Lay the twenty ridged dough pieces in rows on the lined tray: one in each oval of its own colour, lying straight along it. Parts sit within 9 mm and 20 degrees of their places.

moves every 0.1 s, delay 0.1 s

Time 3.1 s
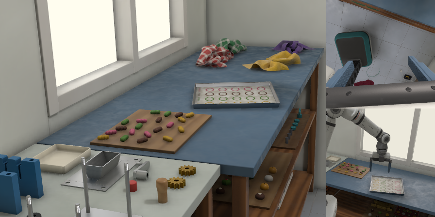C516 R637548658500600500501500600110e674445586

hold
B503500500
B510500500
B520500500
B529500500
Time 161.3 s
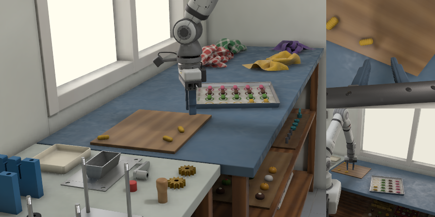C516 R513606601501600500488500599041e566473584

R482508482499497501500
R491505491
hold
R500499500500500500500
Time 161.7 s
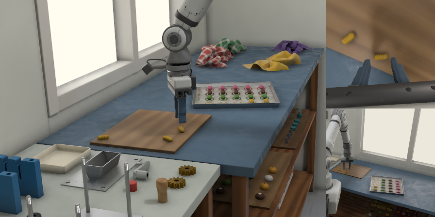C516 R506609594500600500485500599041e561477580

hold
hold
R500508500500499500500
R500516500
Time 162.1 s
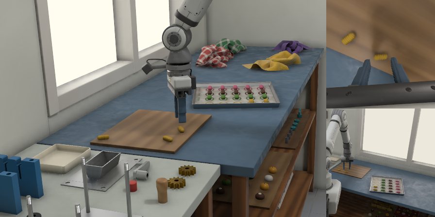C516 R507608594500600500485500599041e561477580

R500519500500499500500
R500515500
R501510500
R500506500
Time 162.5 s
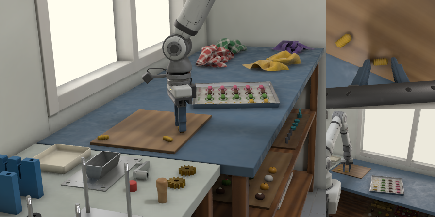C516 R507615594500600500483500599041e558481580

R500503500
hold
hold
R500499500500500500497
R500499500500500500496
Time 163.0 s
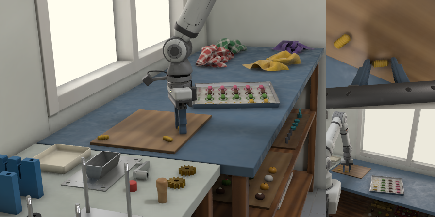C516 R507617594500600500483500599041e557482581

hold
R500500500500500500497
hold
R500500500500500500497
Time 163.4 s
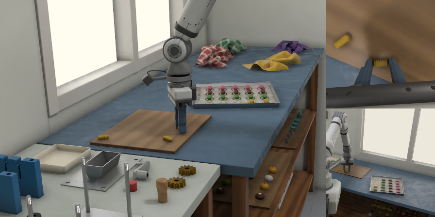C516 R506616594500600500483500599034e557482581

hold
hold
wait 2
R501490500
R502479501
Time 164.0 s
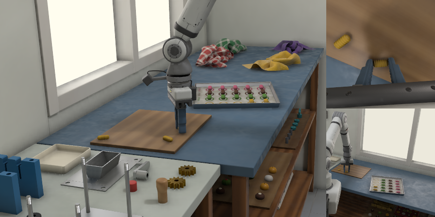C516 R506616594500600500483500599031e557482581

R507474509500501500500
R514477519500503500500
R523483530500504500500
R530488537500504500500
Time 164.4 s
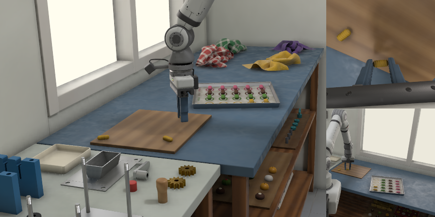C516 R509608598500600500485500599031e563476582

R533493541500504500500
R533497543500505500500
R534499543500505500500
R534500543500505500500
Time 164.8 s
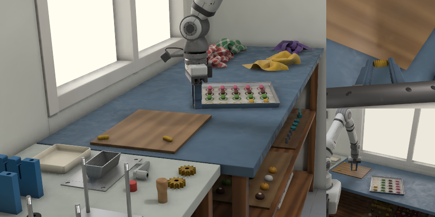C516 R521605614500600500491500600031e570471591

R534500542501504500500
R533500542501504499500
R534499542500505499500
R534500543500505500500
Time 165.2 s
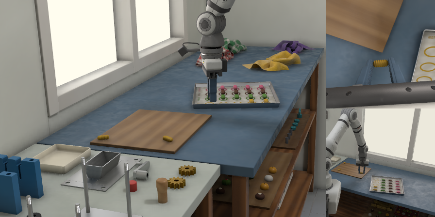C516 R534605632500600500497500600031e577470601

R534503543500505500500
R533506542501505500500
R531510540501505499500
R529514536501504500500
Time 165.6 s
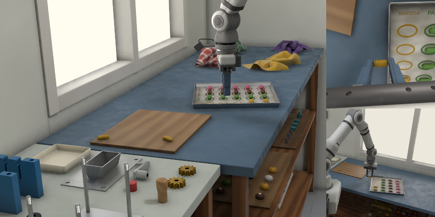C516 R547606649500600500505501600031e585471611

R522517527500504500500
R515515519500503500500
R507509509
R503504503
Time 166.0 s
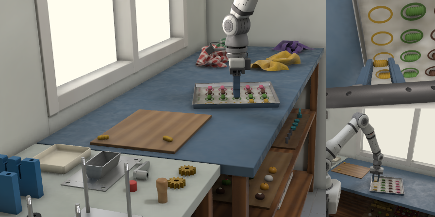C516 R556612661500600500510500600031e588476620

hold
hold
hold
R500505500
R500510500
